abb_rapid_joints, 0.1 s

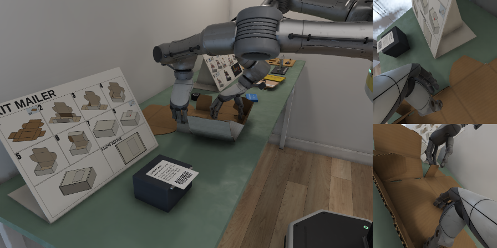R joints 98 40 -113 104 -135 40 -89, 590 -49 797, 1 0 -100, 91 41 1, 89, tips 10 -3 133, 25 102 136, 6 104 134, -11 104 131. L joints 90 35 -99 54 -74 77 -59, 727 109 862, -4 -52 -85, -1 -85 53, 27, tips 15 -29 134, 25 -72 135, 6 -72 135, -11 -73 132. Torso joints 660. Base. Camera 405 978 1282, 30 -84 -45, -94 -33 0
T_ROB_R: MoveAbsJ [97.8,39.7,-113.3,104.5,-135.5,39.8,-88.5], vmax, fine, tool0;
T_ROB_R: g_MoveTo 89.3;
T_ROB_R: Set_thumb [9.9,-2.6,133.2];
T_ROB_R: Set_index [24.8,101.7,135.5];
T_ROB_R: Set_middle [6.2,104.1,134.3];
T_ROB_R: Set_ring [-11.2,103.5,131.4];
T_ROB_L: MoveAbsJ [89.5,35.4,-99.4,53.7,-73.9,76.5,-59.1], vmax, fine, tool0;
T_ROB_L: g_MoveTo 27.3;
T_ROB_L: Set_thumb [15.0,-28.8,133.8];
T_ROB_L: Set_index [24.8,-72.3,135.3];
T_ROB_L: Set_middle [6.1,-72.3,135.3];
T_ROB_L: Set_ring [-11.2,-73.0,131.6];
Set_torso [659.9];
Set_base [0.0,0.0,0.0];

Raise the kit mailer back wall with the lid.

T_ROB_R: MoveAbsJ [97.0,38.9,-113.9,103.3,-134.9,39.0,-89.1], vmax, fine, tool0;
T_ROB_R: g_MoveTo 86.3;
T_ROB_R: Set_thumb [10.0,0.9,134.2];
T_ROB_R: Set_index [24.8,102.1,135.6];
T_ROB_R: Set_middle [6.9,102.8,135.3];
T_ROB_R: Set_ring [-11.2,103.7,131.4];
T_ROB_L: MoveAbsJ [89.6,24.2,-103.7,36.3,-74.5,87.6,-68.4], vmax, fine, tool0;
T_ROB_L: g_MoveTo 27.4;
T_ROB_L: Set_thumb [14.9,-28.7,133.8];
T_ROB_L: Set_index [24.8,-72.6,135.2];
Set_torso [659.0];
